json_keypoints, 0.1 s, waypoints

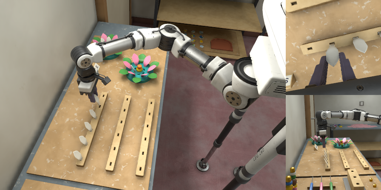R 813 6 894, -6 0 -100, 0 100 0, 25. Base. Camera 534 580 1652, 7 -63 -77, -99 -16 4
{"arm": {"points": [820.6, 6.7, 1013.5, 813.2, -16.3, 893.8, 813.0, 28.8, 893.7]}, "base": [0.0, 0.0, 0.000]}

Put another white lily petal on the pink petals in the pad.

{"arm": {"points": [821.4, 6.6, 1062.3, 813.1, -14.9, 942.7, 812.9, 26.6, 942.5]}, "base": [0.0, -0.4, 0.001]}
